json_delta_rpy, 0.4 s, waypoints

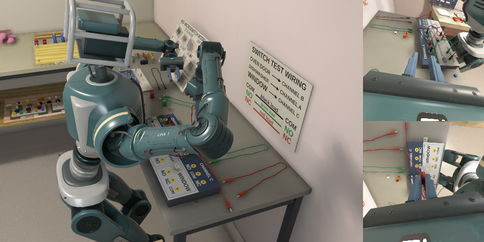R 299 -187 1148, -7 2 -100, -96 -28 6, 10. L 401 332 996, -17 -92 -35, -98 18 0, 27. Base. Camera -98 -1016 1750, 31 76 -57, 93 -35 3

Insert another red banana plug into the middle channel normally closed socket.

{"right": {"position": {"x": 8.0, "y": 82.1, "z": -47.7}, "rotation": {"roll": 15.6, "pitch": 8.1, "yaw": 35.0}, "grip": 0.00}, "left": {"position": {"x": -0.1, "y": 0.1, "z": 0.3}}}
